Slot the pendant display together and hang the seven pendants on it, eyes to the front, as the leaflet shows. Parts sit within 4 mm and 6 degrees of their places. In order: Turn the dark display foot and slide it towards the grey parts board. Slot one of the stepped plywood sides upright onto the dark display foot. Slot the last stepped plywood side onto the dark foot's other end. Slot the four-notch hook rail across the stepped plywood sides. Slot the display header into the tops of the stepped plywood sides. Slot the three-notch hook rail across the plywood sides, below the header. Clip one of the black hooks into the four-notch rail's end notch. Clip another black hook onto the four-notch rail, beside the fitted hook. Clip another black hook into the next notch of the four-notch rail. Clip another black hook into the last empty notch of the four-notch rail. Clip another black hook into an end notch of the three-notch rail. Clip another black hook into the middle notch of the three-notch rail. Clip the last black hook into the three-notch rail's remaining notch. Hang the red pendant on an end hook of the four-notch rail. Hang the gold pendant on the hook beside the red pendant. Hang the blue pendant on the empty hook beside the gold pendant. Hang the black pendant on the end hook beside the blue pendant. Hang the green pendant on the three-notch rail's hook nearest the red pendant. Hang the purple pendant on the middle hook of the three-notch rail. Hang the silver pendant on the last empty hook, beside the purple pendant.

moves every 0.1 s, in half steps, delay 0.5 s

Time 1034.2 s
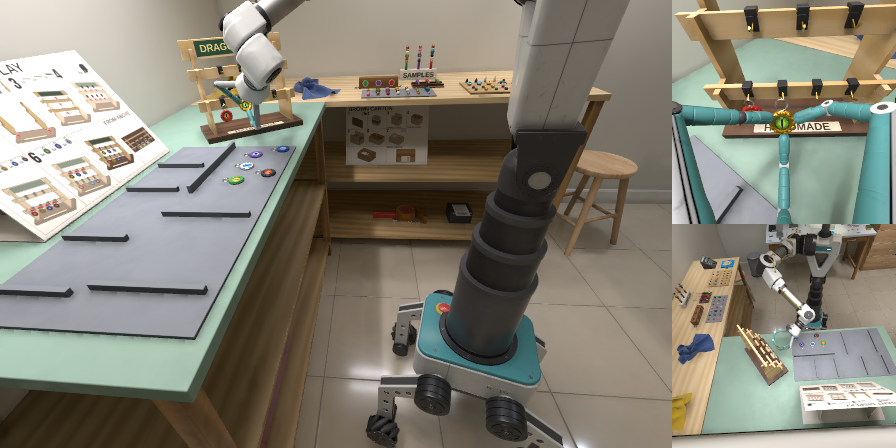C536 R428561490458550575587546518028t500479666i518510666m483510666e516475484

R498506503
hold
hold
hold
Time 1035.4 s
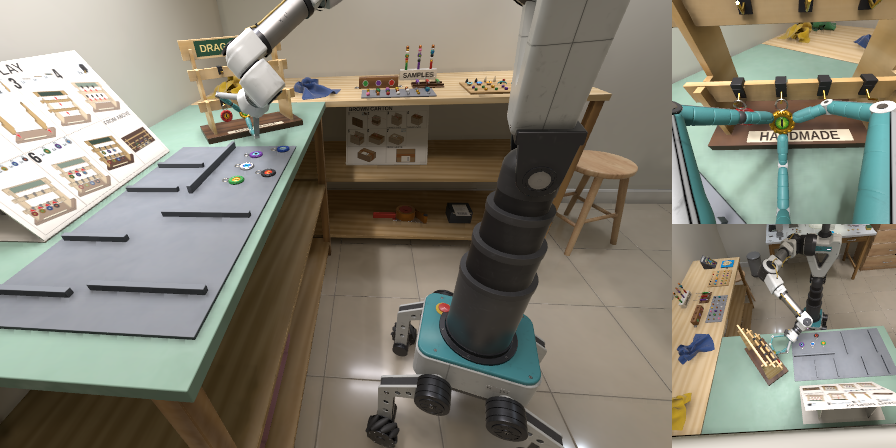C536 R425567496456543579585548521028t500479666i518509666m482509666e514481482

R502496497t500499500
R511490483i503501500
R519482469i503501501e497486493
R524476458i502500501e497478491
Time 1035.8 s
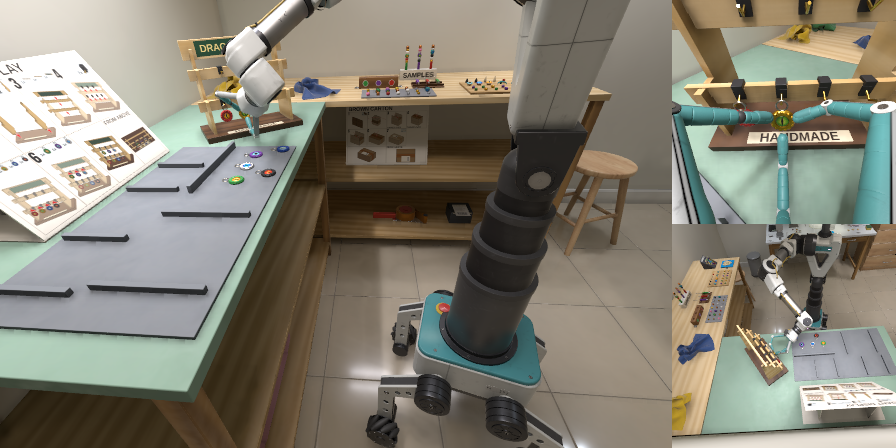C536 R425566496456543579585548521031t500477666i519510666m480509666e514480482

R524476458t500499501i501501501m498502501
R517482468i500502501m498503501
Rt500499501
Rt500499501
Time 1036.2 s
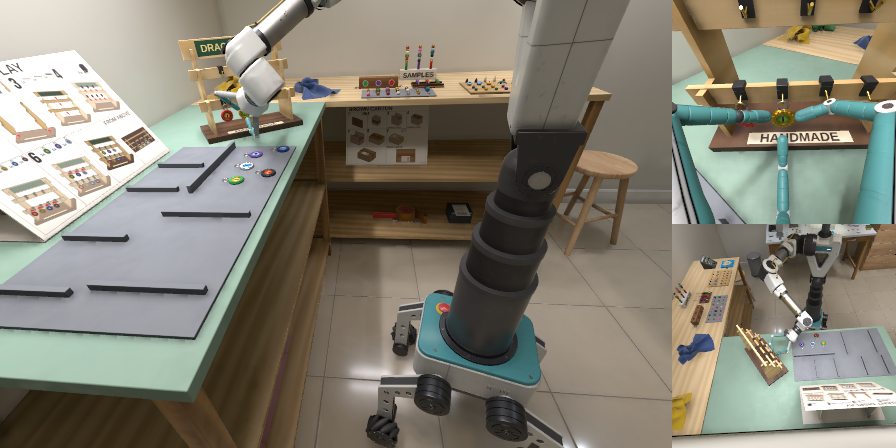C536 R426566495456543579585548521036t500475666i522511665m479510666e514479482

hold
hold
hold
R506494495494502498500
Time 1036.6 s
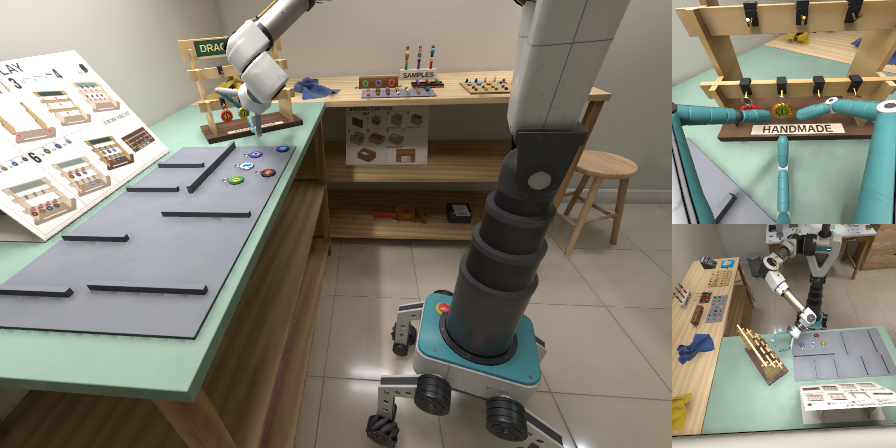C536 R429562490456543579585548522039t500474667i523513667m477512667e514476481

R512490489485504497500
R521486480472508495500
R529484471460512492500t500497500i502502500m497502500
R541488458445516492500
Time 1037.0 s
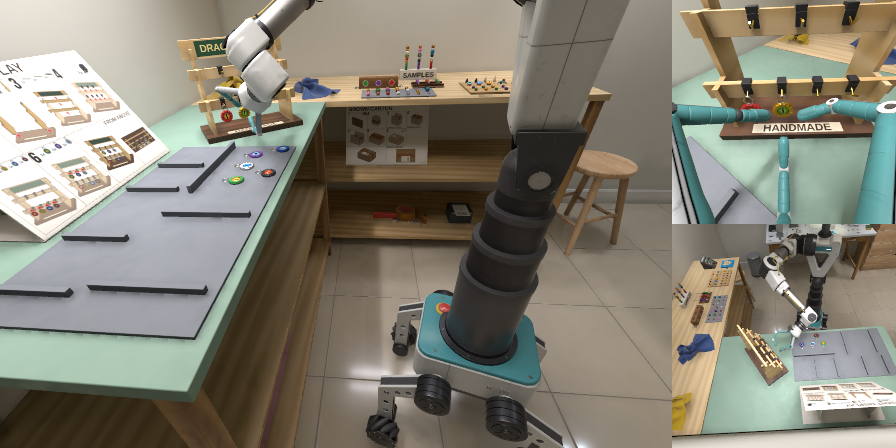C536 R429562489456543579585548521040t500473667i523513667m477513667e514476480

R550494447435522489500
R561504435426530488500
R566512429422536486500
R567518422422542486500
